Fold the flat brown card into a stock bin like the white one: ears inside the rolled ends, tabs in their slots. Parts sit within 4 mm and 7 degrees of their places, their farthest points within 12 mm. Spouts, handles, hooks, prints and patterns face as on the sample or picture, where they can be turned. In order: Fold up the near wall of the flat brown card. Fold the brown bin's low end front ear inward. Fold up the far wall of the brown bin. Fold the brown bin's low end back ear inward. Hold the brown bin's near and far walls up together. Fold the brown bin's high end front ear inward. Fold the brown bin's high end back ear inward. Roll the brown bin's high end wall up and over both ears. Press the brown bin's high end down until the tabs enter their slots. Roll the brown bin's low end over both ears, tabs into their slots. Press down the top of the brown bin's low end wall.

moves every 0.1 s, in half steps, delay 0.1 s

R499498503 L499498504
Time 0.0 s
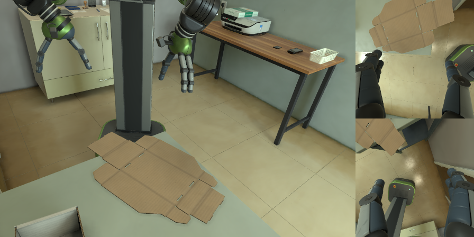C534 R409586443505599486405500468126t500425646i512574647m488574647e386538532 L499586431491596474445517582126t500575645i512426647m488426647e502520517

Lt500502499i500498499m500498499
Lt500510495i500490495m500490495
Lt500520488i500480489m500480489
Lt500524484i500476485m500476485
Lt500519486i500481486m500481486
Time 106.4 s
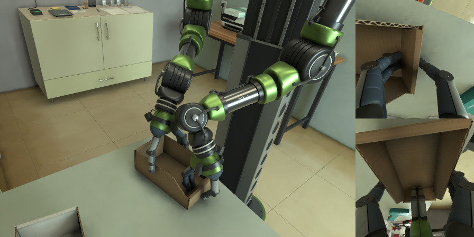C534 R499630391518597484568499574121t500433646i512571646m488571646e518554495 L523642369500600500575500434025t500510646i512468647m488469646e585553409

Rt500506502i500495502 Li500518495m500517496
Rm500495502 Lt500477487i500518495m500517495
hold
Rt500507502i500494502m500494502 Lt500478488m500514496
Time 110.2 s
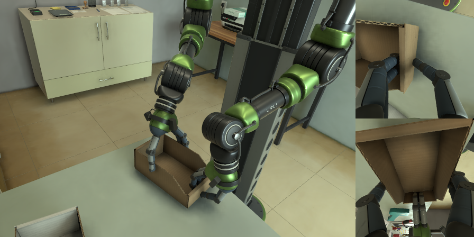C534 R498629391518597484568499574119t500435646i512571646m488571646e518554495 L525642368473593524570537439005t500503644i512481645m488481645e595554412

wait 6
L497498503
L495500504494500494500
L493502504487500486500
L491502505480500479500
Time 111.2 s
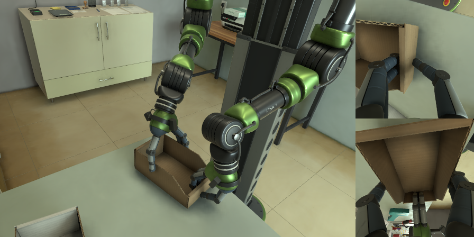C534 R499630391518597484568499574119t500435646i512571646m488571646e518554495 L525642369474594523571534439004t500502644i512481645m488481645e594554411

L491504505478500478500
L494504506478502478500
L494506506478502478500
L494510506479500475500
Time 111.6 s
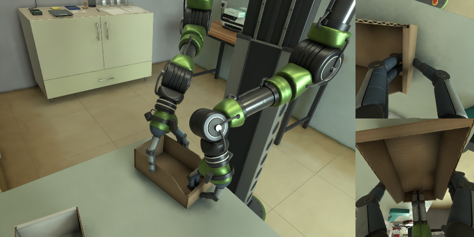C534 R499630391518597484568499573119t500435646i512571646m488571646e518554495 L524643369487599511574517435004t500502644i512482644m488481644e590554410

L494512506480500477500
L496512506486500484500t500479488i500513497
Lt500477486i500514496m500513496
L497514503
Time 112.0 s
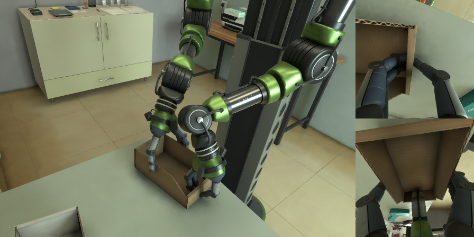C534 R499630391518597484568499573119t500435646i512571646m488571646e518554495 L524643369499600501575501434003t500503644i512483643m488482643e585553409

L497514503499500498500
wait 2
L499508503t500488494i500507499m500506499
L499504503t500499500i500501500m500501500
L499494503504500505500t500501500i500499500m500499500
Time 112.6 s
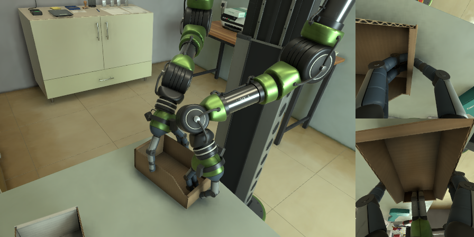C534 R499630391518597484568499573119t500435646i512571646m488571646e518554495 L524643369499600500575501434004t500504644i512483643m488483643e585553409

L500486500510500511500t500502499i500497500m500497500
L502474499520500523500t500502499i500496500m500496500
L504462499527500531500t500508499i500494501m500494501
L506456498531500536500t500514500i500495502m500495502
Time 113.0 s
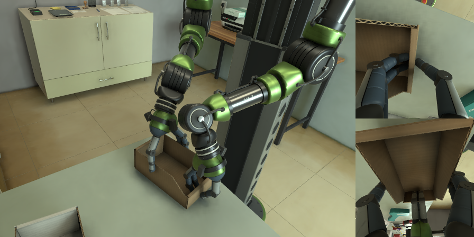C534 R499630391518597484568499573119t500435646i512571646m488571646e518554495 L523640369492599508575511435012t500509645i512480644m488480643e590554411

L508456497531500536500t500516499i500497502m500497502
L506458498531500536500t500508501i500501502m500501502
L504456499531500536500i500503501m500503501
L501458502532500538500t500498501i500504501m500504501
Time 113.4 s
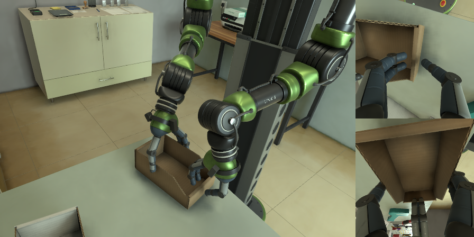C534 R499630391518597484568499574119t500435646i512571646m488571646e518554495 L524633369471592526570539440030t500523645i512476646m488476646e597554413

L499464504532500538500
L489474512532500538500t500499500
L481486519531500536500
L475496525531500534500
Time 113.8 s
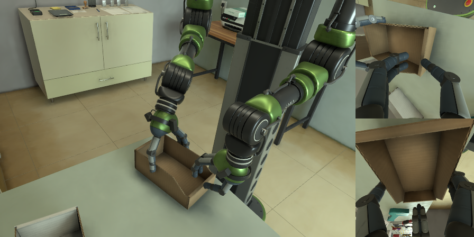C534 R499630391518597484568499574119t500435646i512571646m488571646e518554495 L522627370452577542558563449025t500521646i512480647m488479647e600555415

L475502525528500533500
L480510517520500523500
L489518510511500513500
L495520504
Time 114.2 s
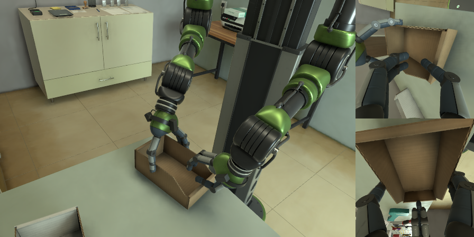C534 R499630391518597484568499574119t500435646i512571646m488571646e518554495 L518627374441561552546579460025t500521646i512480647m488480647e599554413

L501520504
L503520503
L501522504t500504501
L499522504t500508502
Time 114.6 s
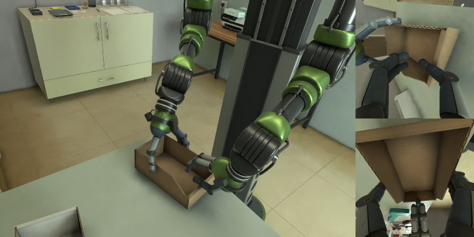C534 R499630391518597484568499574119t500435646i512571646m488571646e518554495 L518629374440560552545580460017t500514643i512480647m488480647e598554413

Rt500529503m500476505 Lt500512504
L498518507t500515505
L498518507t500518506
Lt500521506
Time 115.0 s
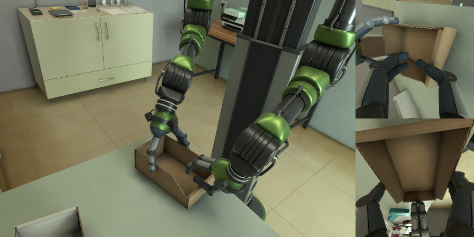C534 R499630391518597484568499574119t500435646i512571646m488571646e518554494 L518630374440561552546579459013t500510642i512480647m488480647e598554412

Lt500523506
Lt500526506
Lt500528506
Lt500530506
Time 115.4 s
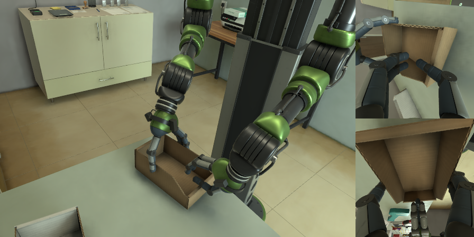C534 R499630391518597484568499573119t500435646i512571646m488571646e518554494 L518630374440562551546579459015t500512642i512480647m488480647e598554412

Lt500531506
Lt500533506
Lt500534505
Lt500535505
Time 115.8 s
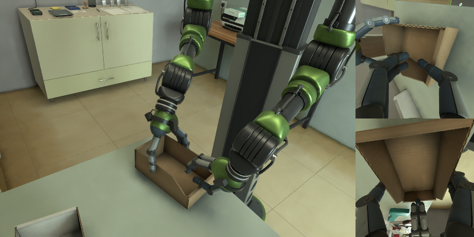C534 R499630391518597484568499573119t500435646i512570646m488571646e518554494 L518630374440562551546579459018t500515644i512480647m488480647e598554413

Lt500536504
L499520504t500516504i500504500m500504500
L501504504t500503501i500503499m500503499
Rt500520503i500481505m500483504 L501482504t500495499i500506498m500506498
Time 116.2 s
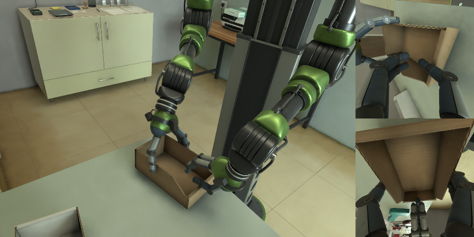C534 R499630391518597484568499573119t500435646i512571646m488571646e518554494 L518630374440562551547578459016t500515644i512482647m488482646e598554413

Rt500506502i500494502m500495502 L505454503503500503500t500491497i500508497m500508497
Rt500499500i500501500m500501500 L510430499503498501500t500492497i500506498m500506498
R501496504t500498500i500502500m500502500 L521420493500492500500t500500499i500501500m500500501
R500490506t500497500i500503500m500503500 L530420490497490497500t500509503i500494502m500494502
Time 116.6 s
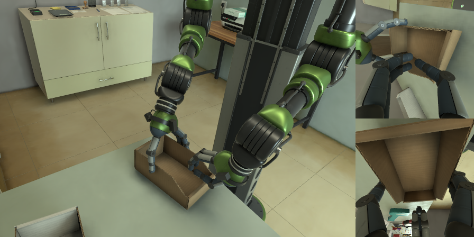C534 R499630391518597484568499574124t500432646i512573646m488574646e518554495 L519620373439561551547579461003t500508642i512488644m488488644e601555415

R496470508t500496501i500503500m500503500 L538424487496488495500t500522503i500483502m500483502
R491452511501502497500t500484495i500511494m500511494 L538424483496488495500t500511503i500492502m500493502
R488442521504508492500t500481492i500513492m500513492 L538424483496486495500t500513501i500488501m500489501
R488442532506514485500t500486492i500510494m500509494 L538422483496486495500t500515500i500485500m500485500
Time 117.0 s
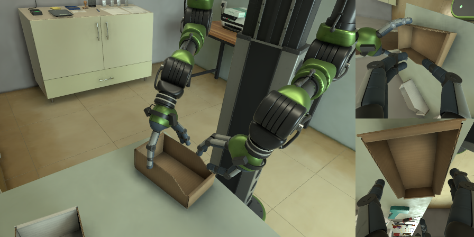C534 R498623393519597484569498573126t500419642i512582642m488583642e518554497 L525607370438564545552577462031t500525646i512476647m488476647e604554420

R488446544506522481500 L539424485496486495500t500519500i500481500m500481500
R488448551507526477500 L535428486498488494500
R488450553508528474500 L525452492499492496500t500508500
R488452553510528473500 L513476496
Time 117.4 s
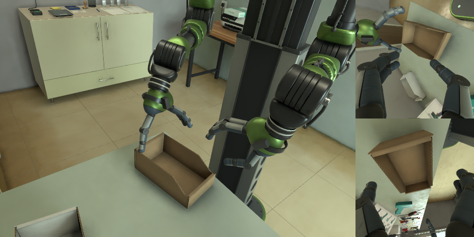C534 R496614400529594485577486562126t500412637i512587639m488587639e521553501 L531596368437567539557574465067t500543646i512459647m488459647e606554423

R486452553510528473500
R486452553510528473500 Li500499500
R486452553510530473500
R490456550511528475500
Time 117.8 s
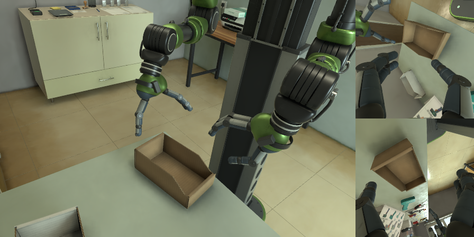C534 R493606409541590484583470547126t500412637i512587639m488587639e525553503 L532595367437567538557574466069t500544646i512458647m488458647e605554423

R493468534507518483500
hold
R500494506501502497500
hold
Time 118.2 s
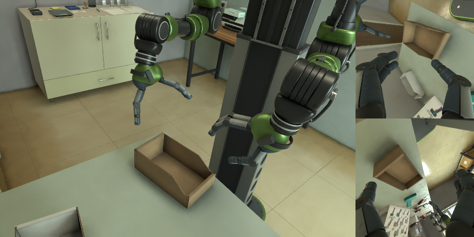C534 R492602413547587483584463539126t500412637i512587639m488587639e526552503 L532595367437567539557574465069t500544646i512457647m488458647e605554422

hold
hold
hold
hold
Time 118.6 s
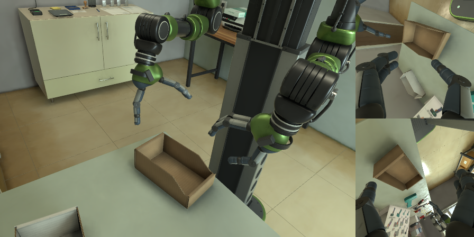C534 R492602413547587483584462539126t500412637i512587639m488587639e526553503 L532595367437567539557574465069t500544646i512457647m488458647e605554422

hold
hold
hold
hold
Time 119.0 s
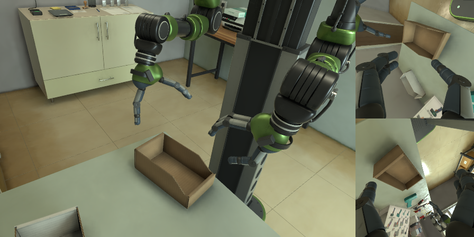C534 R492602413547587483584462539126t500412637i512587639m488587639e526553503 L532595367437567539557574465069t500544646i512457647m488458647e605554422

done
